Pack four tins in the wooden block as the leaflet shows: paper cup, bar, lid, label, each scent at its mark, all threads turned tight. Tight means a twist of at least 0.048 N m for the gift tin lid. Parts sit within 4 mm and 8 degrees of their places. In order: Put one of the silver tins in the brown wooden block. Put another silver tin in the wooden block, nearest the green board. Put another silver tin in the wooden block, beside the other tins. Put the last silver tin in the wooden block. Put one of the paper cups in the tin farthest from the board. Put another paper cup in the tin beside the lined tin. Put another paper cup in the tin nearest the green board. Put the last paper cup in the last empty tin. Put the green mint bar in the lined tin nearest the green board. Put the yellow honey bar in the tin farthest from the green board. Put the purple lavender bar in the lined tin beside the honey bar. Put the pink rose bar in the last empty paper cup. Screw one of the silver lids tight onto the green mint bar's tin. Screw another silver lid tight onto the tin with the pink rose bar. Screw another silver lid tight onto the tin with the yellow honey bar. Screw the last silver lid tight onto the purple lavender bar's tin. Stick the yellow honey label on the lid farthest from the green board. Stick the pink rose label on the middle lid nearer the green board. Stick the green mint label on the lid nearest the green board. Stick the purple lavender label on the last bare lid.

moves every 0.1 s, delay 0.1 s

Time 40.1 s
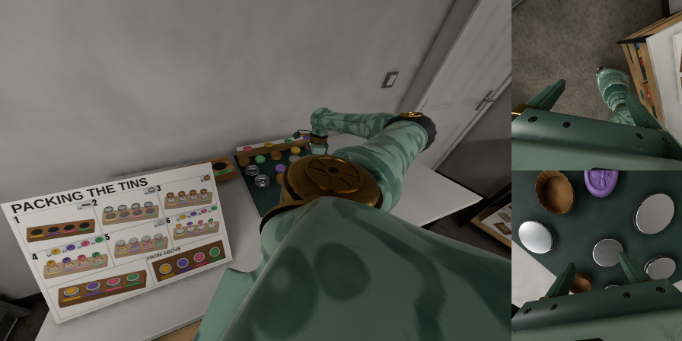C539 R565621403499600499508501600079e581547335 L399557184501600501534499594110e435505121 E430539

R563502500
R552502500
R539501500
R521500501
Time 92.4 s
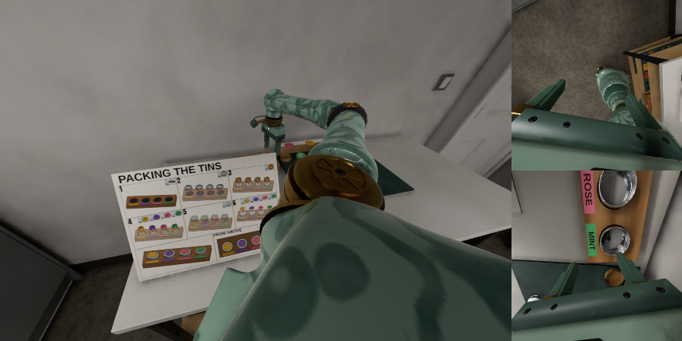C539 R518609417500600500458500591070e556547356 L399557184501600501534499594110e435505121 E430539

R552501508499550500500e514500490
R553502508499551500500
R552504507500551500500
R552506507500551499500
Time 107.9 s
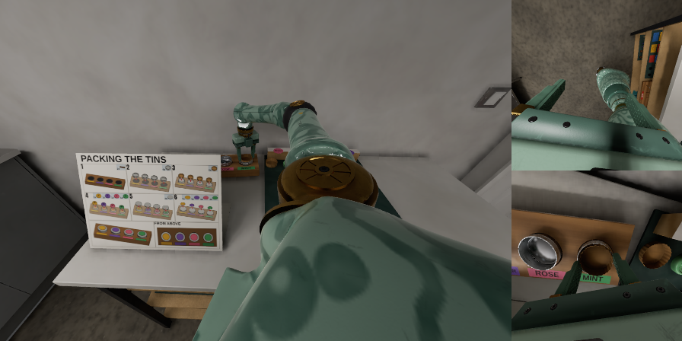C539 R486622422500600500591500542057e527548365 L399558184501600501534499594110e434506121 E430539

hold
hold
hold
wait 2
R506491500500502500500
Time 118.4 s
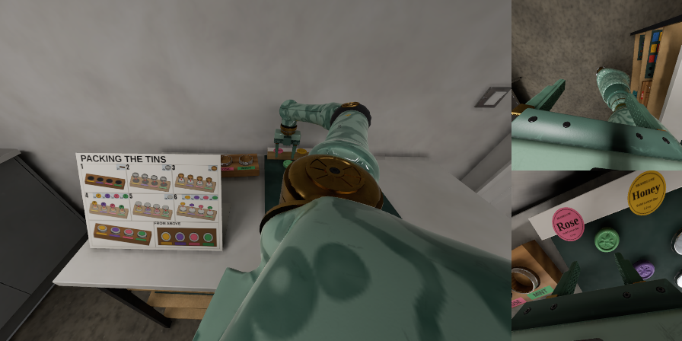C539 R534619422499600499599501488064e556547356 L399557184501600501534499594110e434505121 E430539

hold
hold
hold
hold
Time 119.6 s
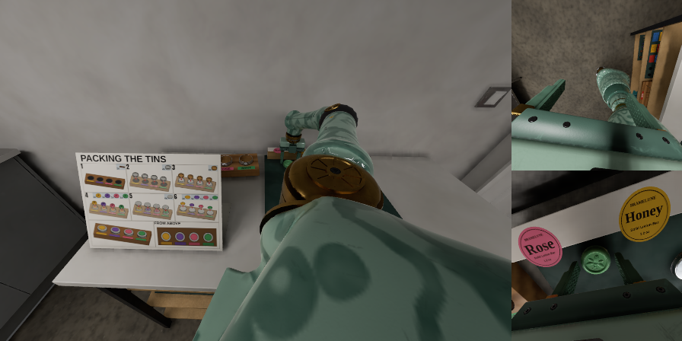C539 R540631425500600500600500491064e551548359 L399557184501600501534499594110e435505121 E430539

hold
R500500499500500500485
hold
hold
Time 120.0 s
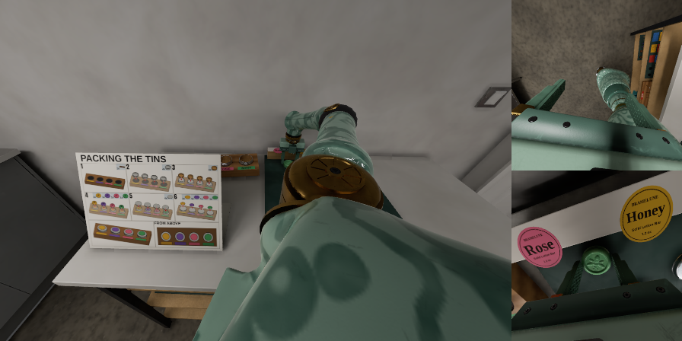C539 R539631425500600500600500491053e551548359 L399557184501600501534499594110e435505121 E430539

hold
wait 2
R500484499
R499468499
R490458500
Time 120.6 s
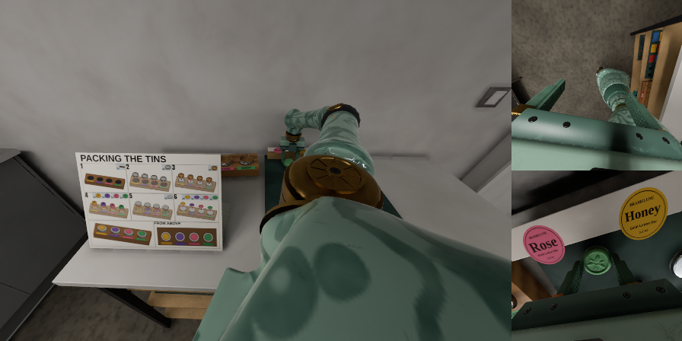C539 R539627424500600500600500491053e552548358 L399557184501600501534499594110e435505121 E430539

R476458502
R457470504499500500500
R442485506
R434495506
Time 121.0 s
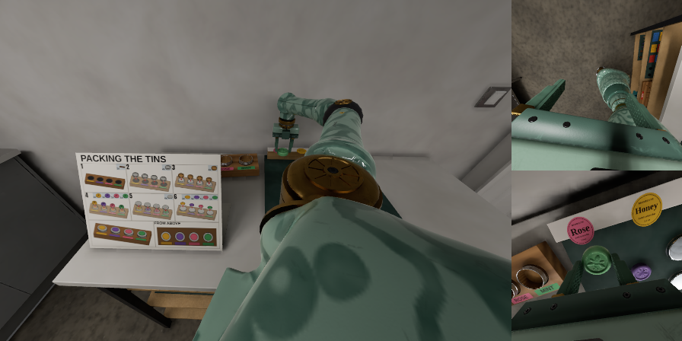C539 R527613426500600500600500491053e552545358 L399557184501600501534499594110e434505121 E430539

R434498506
R435499506
R438499505e450500510
R448500504e454499506
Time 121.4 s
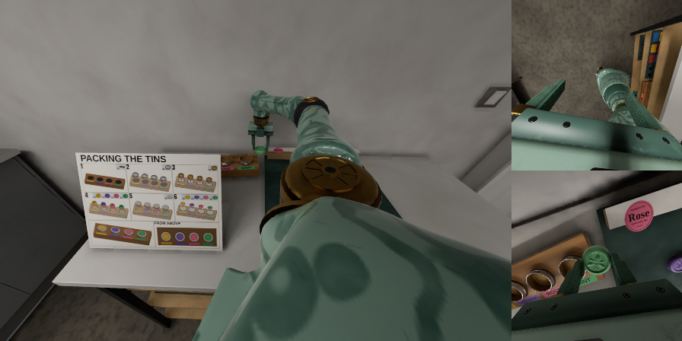C539 R500613428500600499600500491053e534546364 L399557184501600501534499594110e434505121 E430539

R461499504
R480500502
hold
hold
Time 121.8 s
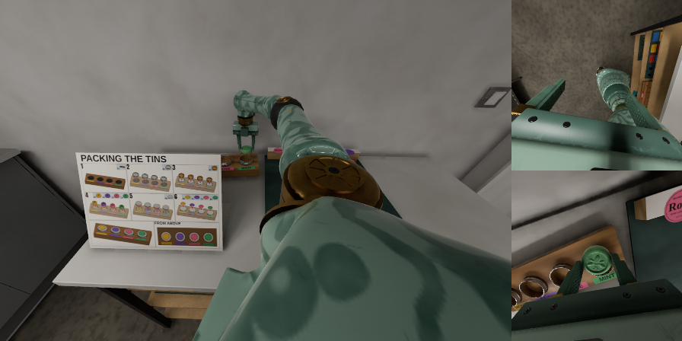C539 R486613430500600500600499491053e519546366 L399557184501600501534499594110e435505121 E430539

hold
hold
hold
R500503490
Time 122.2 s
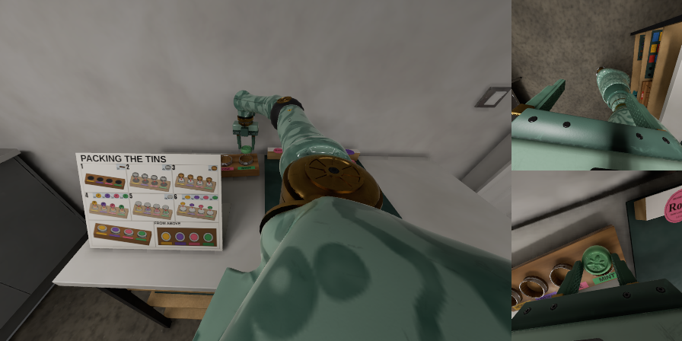C539 R486613430500600500600500491053e519546366 L399557184501600501534499594110e435505121 E430539

R500507481
R500510480
R500510486
R500511493
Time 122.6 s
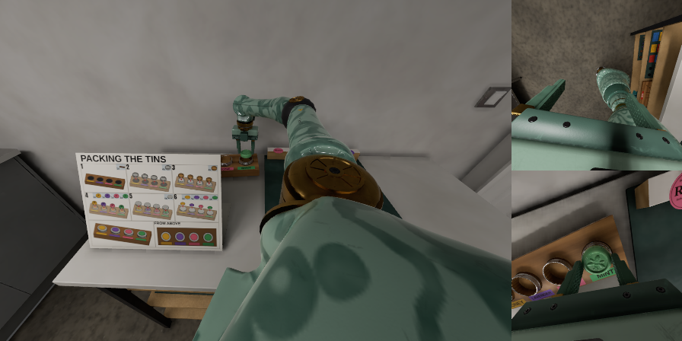C539 R486616423500600500600500491053e526546366 L399557184501600501534499594110e434505121 E430539

R500510498
R501509500
R501508500
R500505499
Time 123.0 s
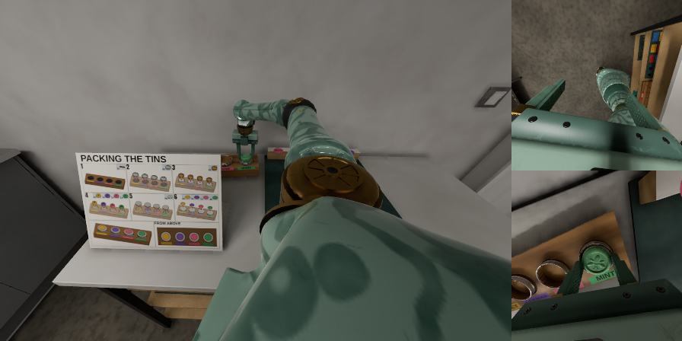C539 R486620422500600500600500491053e527547365 L399557184501600501534499594110e435505121 E430539

hold
R500500500
hold
R500499500500500500511
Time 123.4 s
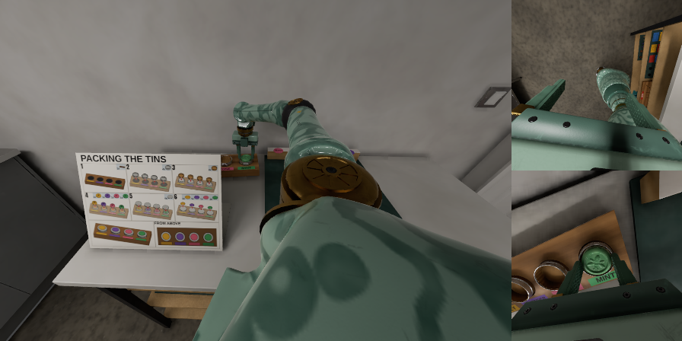C539 R486621422500600500600500491053e526547366 L399557184501600501534499594110e435505121 E430539

R500499500
hold
hold
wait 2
R510490499501500500500
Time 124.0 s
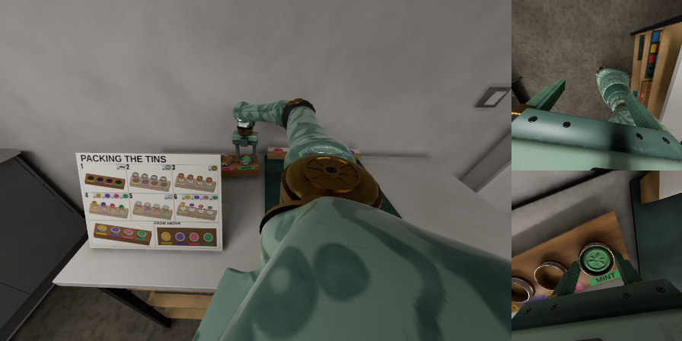C539 R486621422500600500600500491064e526547366 L399557184501600501534499594110e434505121 E430539

R523482500502500500500
R543485500504499500500
R558493500506499500503
R566500500506499500500
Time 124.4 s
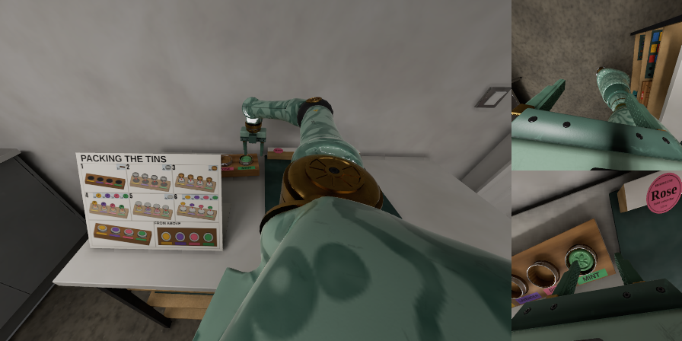C539 R498616422500600504600500492064e537546364 L399557184501600501534499594110e435505121 E430539

R567502500506499500500
R567503500506499499500e546504477
R566504500506499499500e541507475
R567505500506499500500
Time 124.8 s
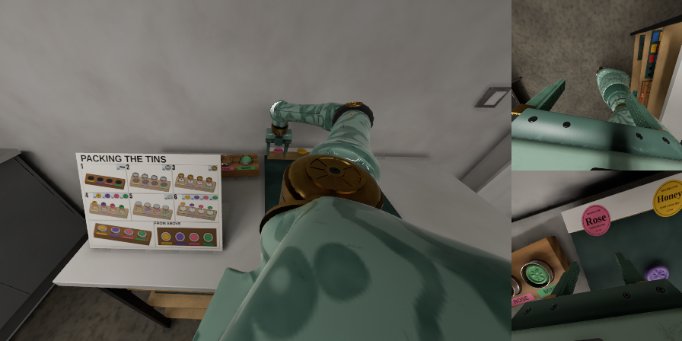C539 R525617423500599513600501494067e558546355 L399557184501600501534499594110e434506121 E430539

R567504500506499500500
R568504500506499499500
R567504500506500499500e524510477
R566504500506500499500e521514476
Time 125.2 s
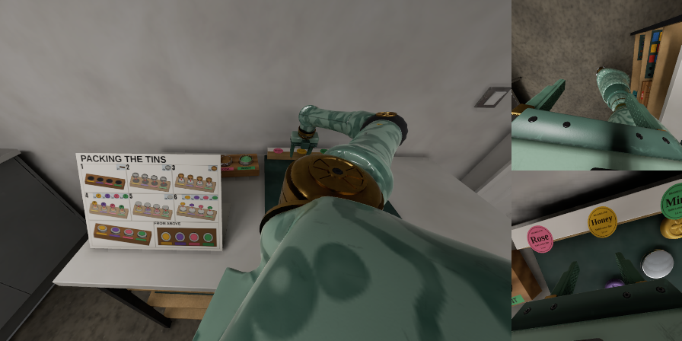C539 R553619423500598522600501496067e572548345 L399557184501600501534499594110e434506121 E430539

R566504499506499499500
R566503499506499499500
R564503499506499499500
R552503500506500500500
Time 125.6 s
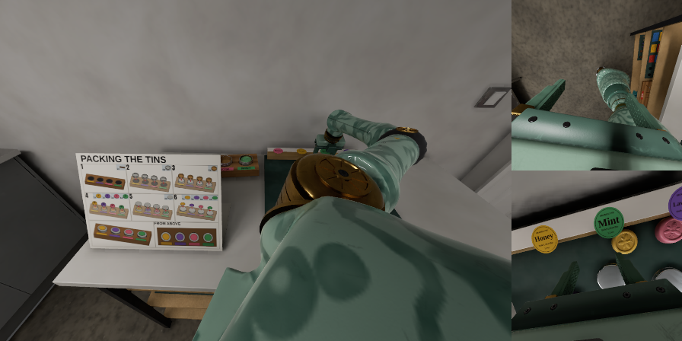C539 R580621423500596530600501497067e579554336 L399557184501600501534499594110e434506121 E430539

R538502500504500500500
R521501501502500499500
R507500501
hold
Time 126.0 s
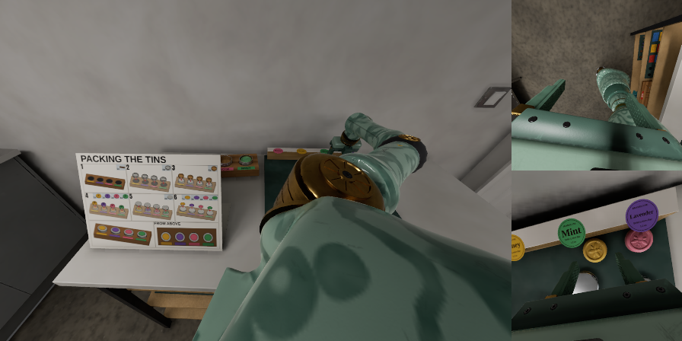C539 R594622423500594534600501498067e580557334 L399557184501600501534499594110e434506121 E430539

hold
hold
R500509507
R499518513
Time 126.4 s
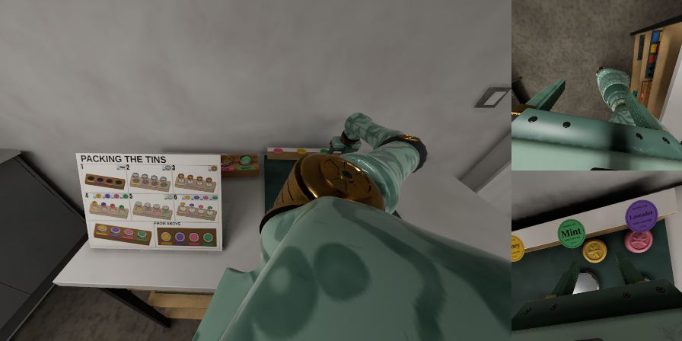C539 R594622423501594534600500497067e580557334 L399558184501600501534499594110e434506121 E430539

R498520514
R499517510
R500512505
R500507502
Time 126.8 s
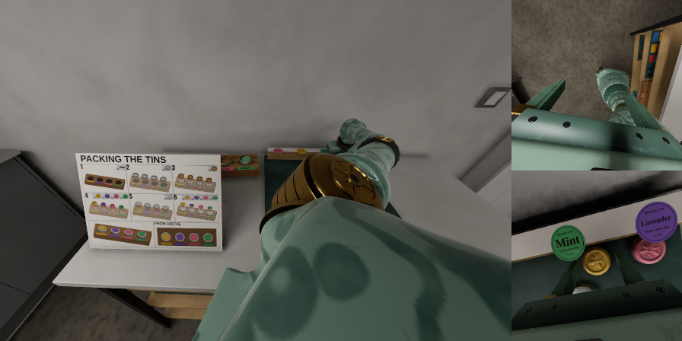C539 R594630428501594534600500497067e573562341 L399557184501600501534499594110e434506121 E430539

hold
R500500501
hold
R500500500500500500482
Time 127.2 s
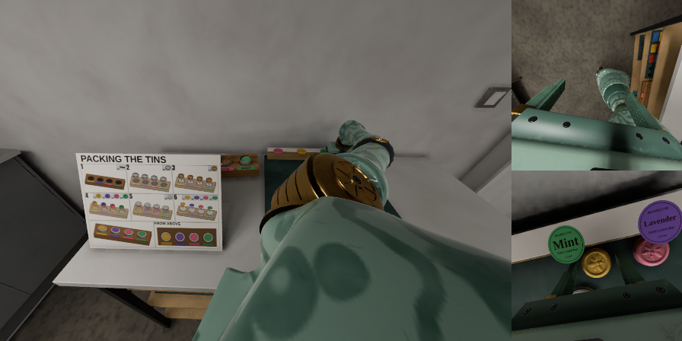C539 R594631428501594534600500497067e571563343 L399557184501600501534499594110e434506121 E430539

hold
hold
hold
R501498499
R501489498
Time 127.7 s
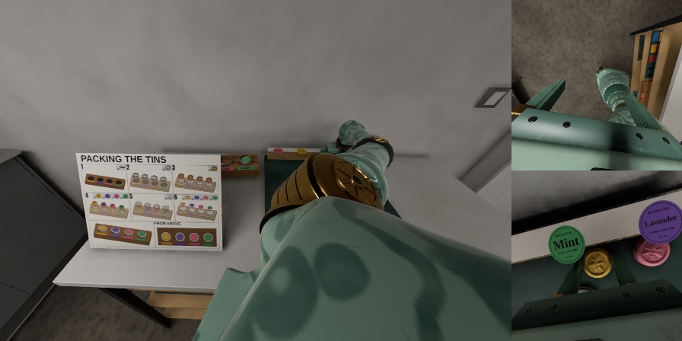C539 R593631428501594534600500497052e571563343 L399558184501600501534499594110e434506121 E430539

R500479497
R499479493
R500485490
R500493493
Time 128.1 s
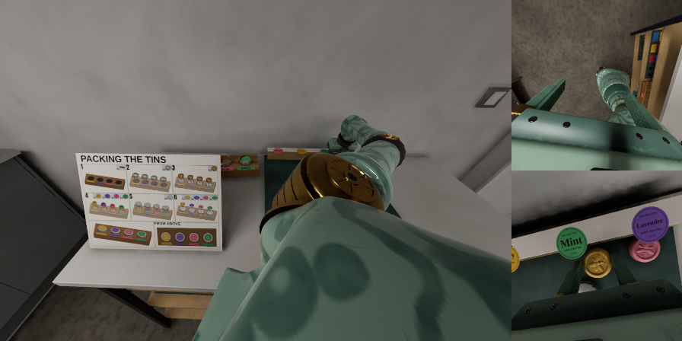C539 R594625427501594534600500497052e575559339 L399558184501600501534499594110e434506121 E430539

hold
R500500500
hold
R500497499
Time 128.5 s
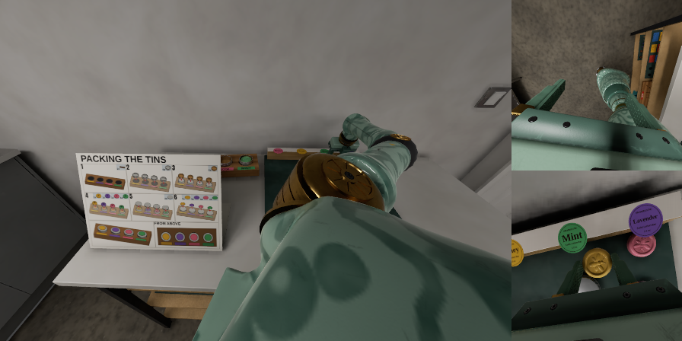C539 R594623425501594534600500497052e577558337 L399558184501600501534499594110e434506121 E430539

R500487499
R500476500
R500471500
R500473500
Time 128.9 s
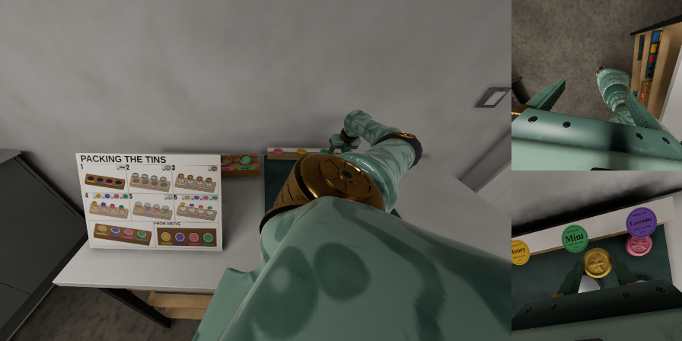C539 R594618425501594534600500497052e579556336 L399557184501600501534499594110e434506121 E430539

R500483500
hold
hold
hold
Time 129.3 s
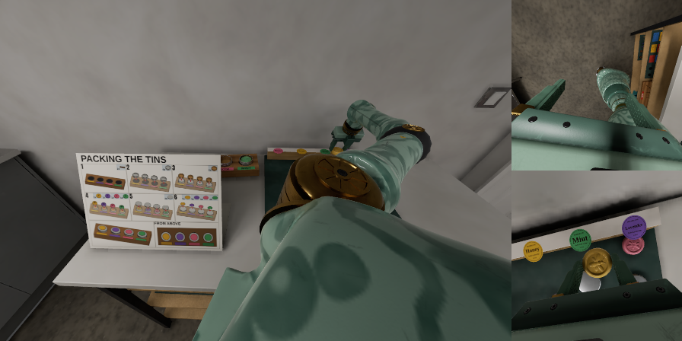C539 R594611425501594534600500497052e580552336 L399558184501600501534499594110e434506121 E430539

hold
hold
B503501499
B510503498
B517506496
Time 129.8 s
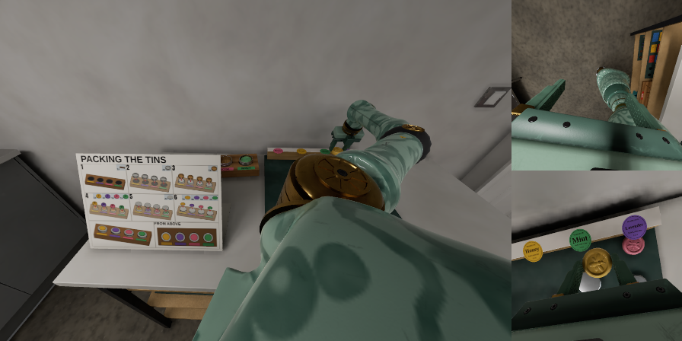C539 R593611425501594534600500497052e579552336 L399557184500600501534499594110e434506121 E430539

B523509494
B528510492
B532511492
B534512491
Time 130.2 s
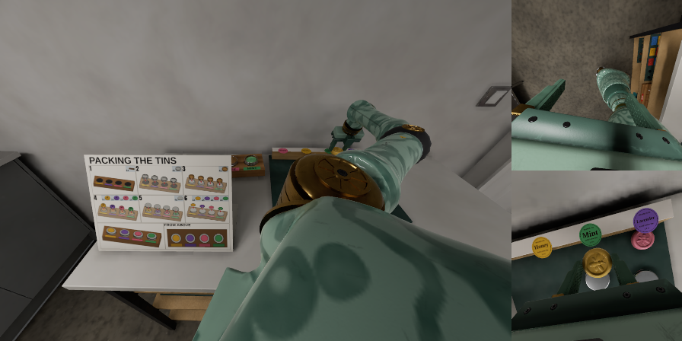C539 R594611425501594534600500497052e581552336 L399558184501600501534499594110e436506121 E430539

B536513491
B536513491
B534513491
B530511492
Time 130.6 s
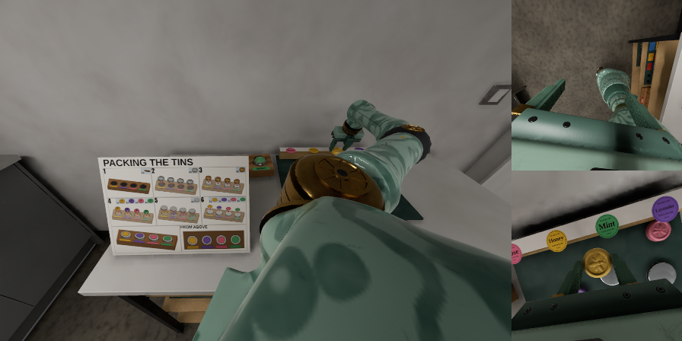C539 R594611425501594534600500497052e580552336 L399558184501600501534499594110e435506121 E430539

B526509493
B521507495
B514505496
B507503498
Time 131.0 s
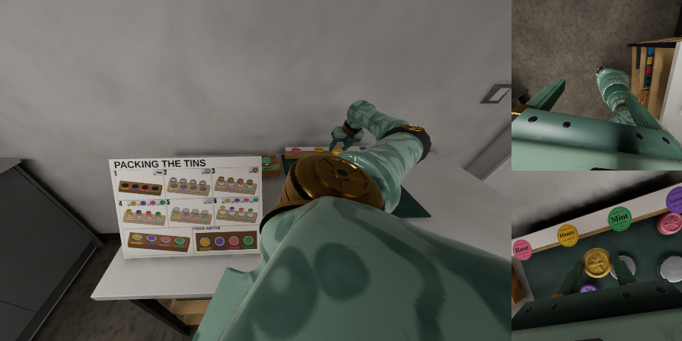C539 R594611425501594534600500497052e581552336 L399558184501600501534499594110e436506121 E430539

hold
hold
hold
hold
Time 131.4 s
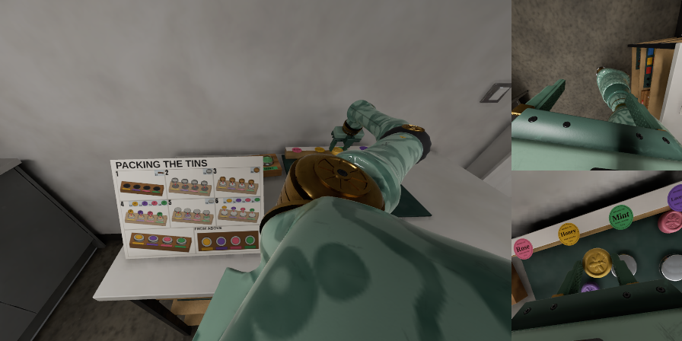C539 R593611425501594534600500497052e579552336 L399557184501600501534499594110e434506121 E430539

hold
hold
hold
hold
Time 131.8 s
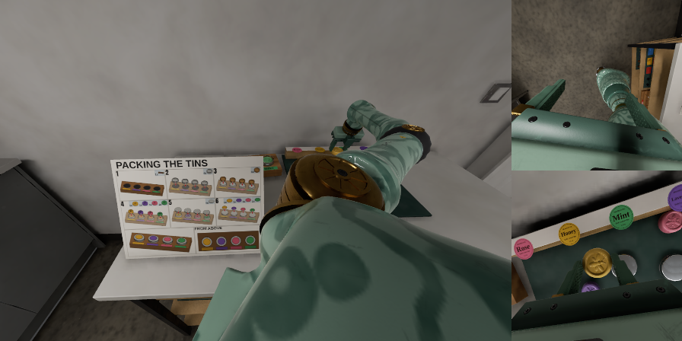C539 R594611425501594534600500497052e580552336 L399557184501600501534499594110e434506121 E430539

hold
R483500499500496500500
R464500498499491500500
R446500497499488500500
R435499496499486500500
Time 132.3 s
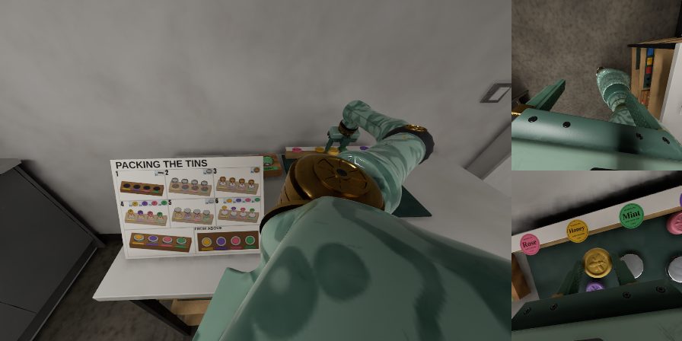C539 R587611425499594534600500503052e580551335 L399557184501600501534499594110e434506121 E430539

R431500495499485500500
R430500495498485500500e493498509
R430500496499486501500e490499513
R429500497500487501500e487498516
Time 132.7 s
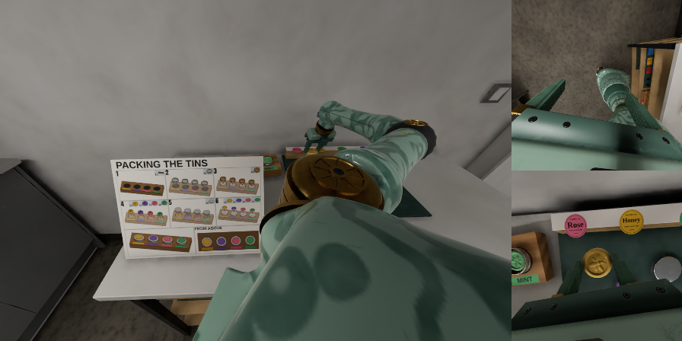C539 R559611423493595532597499523052e580549336 L399558184501600501534499594110e434506121 E430539

R429501496500488501500e483497520
R429500495500488500500e480497521
R430500495500489500500e478498521
R430500496500490501500e473499524
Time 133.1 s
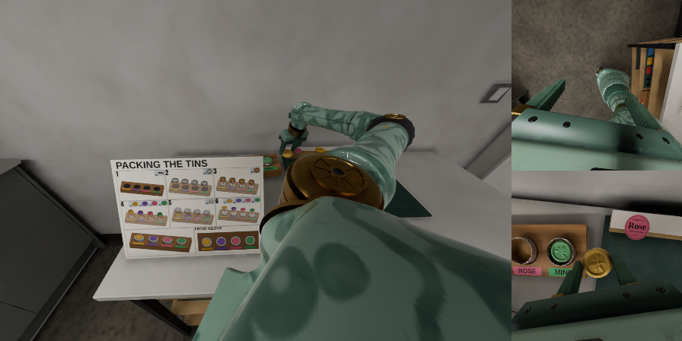C539 R530612421488595530592499540052e573548343 L399558184501600501534499594110e434506121 E430539

R430499496500491501500e469498525
R431499496500491501500e466497525
R430500495501492501500e462497524
R431500496501493501500
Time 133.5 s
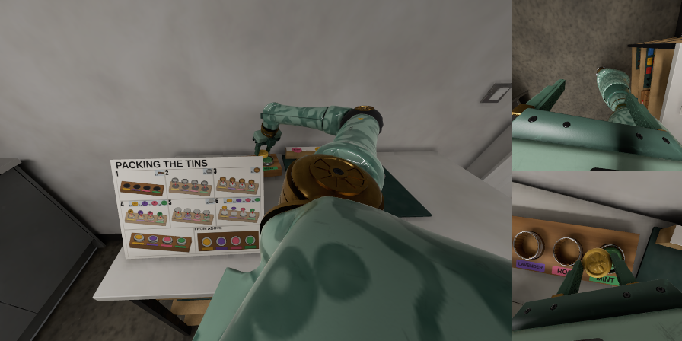C539 R501612419483595528585500552052e560547354 L399558184501600501534499594110e434506121 E430539

R431500496501494500500
R431499496501494501500
R431500495501495501500
R431499495501496501500
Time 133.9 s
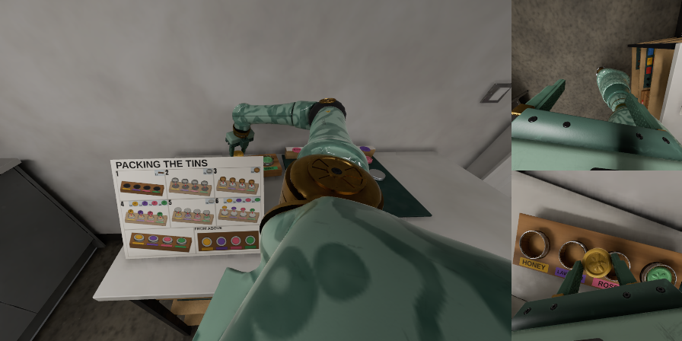C539 R473613418480594527580500560052e541546362 L399557184501600501534499594110e434506121 E430539

R431499495501497500500
R434499496501497500500e440498503
R444499496e447498499
R459498498e459499497
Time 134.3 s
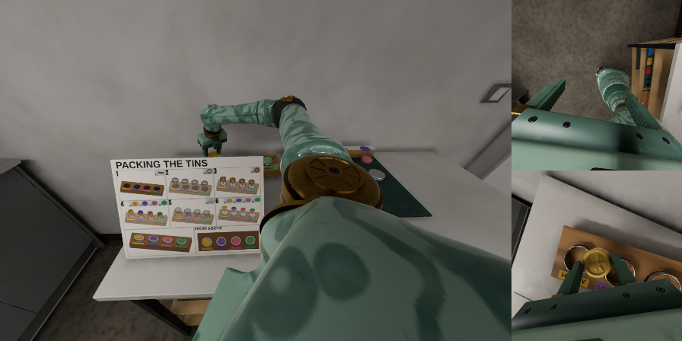C539 R444613416479594526577500564052e517545366 L399557184501600501534499594110e434505121 E430539

R478499499500500501500
hold
hold
hold
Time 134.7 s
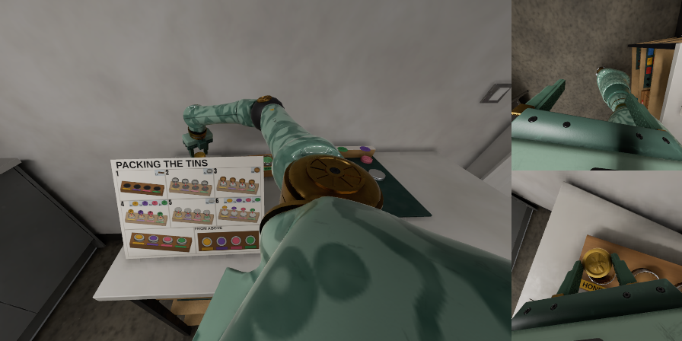C539 R433613415478594526577500564052e506545365 L399558184501600501534499594110e434506121 E430539

hold
hold
R508504493
R515510486
